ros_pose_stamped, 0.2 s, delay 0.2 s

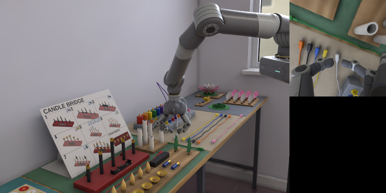R 518 -218 36, -1 0 -100, 93 -37 -1, 20, tips 0 -23 158, 30 125 157, 0 20 160, -30 124 157. Base. Camera 798 1182 570, -9 -97 -23, -99 10 -4
pose: {position: {x: 0.5176, y: -0.2182, z: 0.0357}, orientation: {x: -0.827, y: -0.562, z: 0.002, w: 0.002}}
gripper: {position: 0.0196}
thumb: {thumb_x: 0.0000, thumb_y: -0.0227, thumb_z: 0.1580}
index: {index_x: 0.0303, index_y: 0.1247, index_z: 0.1569}
middle: {middle_x: 0.0000, middle_y: 0.0201, middle_z: 0.1595}
ring: {ring_x: -0.0303, ring_y: 0.1244, ring_z: 0.1571}
base: {forward: 0.0000, left: 0.0000, turn_left: 0.000}

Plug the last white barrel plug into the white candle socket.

pose: {position: {x: 0.5177, y: -0.2182, z: 0.0286}, orientation: {x: -0.827, y: -0.562, z: 0.000, w: 0.001}}
gripper: {position: 0.0194}
thumb: {thumb_x: 0.0000, thumb_y: -0.0224, thumb_z: 0.1575}
middle: {middle_x: 0.0000, middle_y: 0.0202, middle_z: 0.1594}
ring: {ring_x: -0.0303, ring_y: 0.1238, ring_z: 0.1578}
